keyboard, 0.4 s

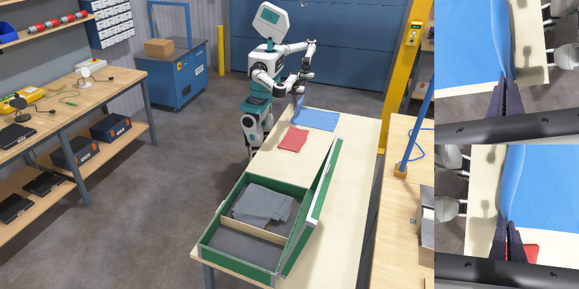R 548 1173 2181, 12 99 10, 88 -7 -46, 4. L 659 1173 2392, -1 99 -15, -88 6 46, 4. Base. Camera 1319, -2 57 82, 100 4 0

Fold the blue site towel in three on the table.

R> d8 f7 s4 i1 j3 x4 L> d8 f7 s3 i1 j3 x4
